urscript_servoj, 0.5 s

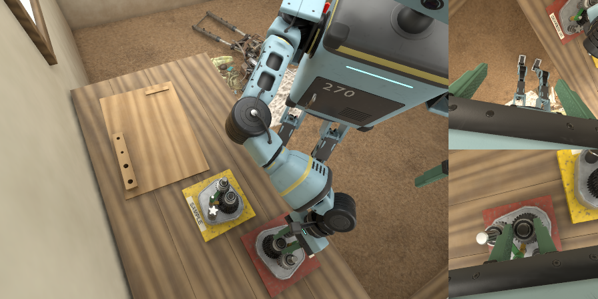R joints 101 9 -100 82 -123 92 119, 557 -63 895, 37 -33 -87, -67 -74 0, 34. L joints 119 40 -67 113 110 -114 79, 394 177 1181, 0 0 -100, 0 -100 0, 110. Torso joints 460. Base. Camera 724 -252 1624, -47 -9 -88, -34 93 9
servoj([1.7712, 0.1584, -1.7501, 1.4394, -2.1477, 1.5990, 2.0844]) # right
rq_move(177) # right
servoj([2.0852, 0.6929, -1.1628, 1.9654, 1.9149, -1.9859, 1.3755]) # left
rq_move(0) # left
set_torso([0.460])
set_base([0.000, 0.000, 0.0000])

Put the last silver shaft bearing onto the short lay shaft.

servoj([1.7926, 0.1634, -1.7335, 1.4594, -2.1309, 1.6241, 2.0821]) # right
rq_move(142) # right
set_base([0.000, 0.000, -0.0001])
